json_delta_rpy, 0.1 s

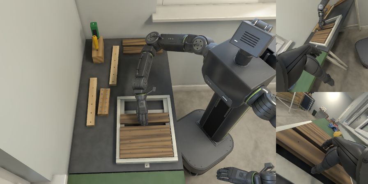R 451 -153 828, 3 23 -97, 49 85 22, 72, tips 12 -2 105, 18 81 105, 4 85 105, -11 81 102, -23 79 90. L 331 341 957, 0 0 -100, -50 87 0, 81, tips 13 10 103, 18 -89 104, 3 -90 105, -11 -90 102, -24 -88 86. Base. Camera 792 322 1993, -28 -46 -84, -85 53 0

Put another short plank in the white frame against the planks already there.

{"right": {"position": {"x": 3.3, "y": 4.9, "z": -0.1}, "grip": 0.88}}
